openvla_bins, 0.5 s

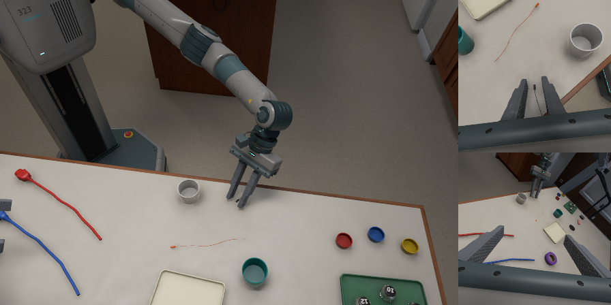R -448 140 654, 85 13 51, 43 40 -81, 128. L 21 127 917, -34 84 43, -74 -52 42, 30. Camera 812, 0 -63 -78

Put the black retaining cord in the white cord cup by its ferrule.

128 128 128 128 128 128 255 127 128 128 128 128 128 0
